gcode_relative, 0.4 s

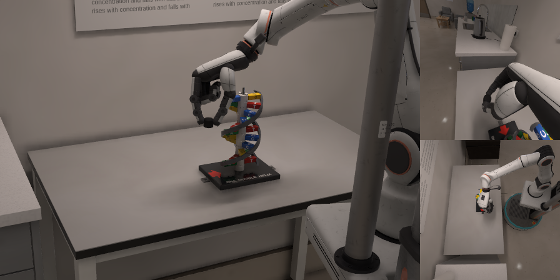R 461 378 234, -39 15 -91, 30 95 3, 9, tips 21 43 176, 23 84 178, 9 64 89, -14 61 79, -31 59 73. Camera -1015 623 794, 91 -16 -38, -16 -99 3

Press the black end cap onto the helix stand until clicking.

G91 G1 X56.2 Y-55.7 Z58.2 A0.0 B0.0 C0.0 S0.0
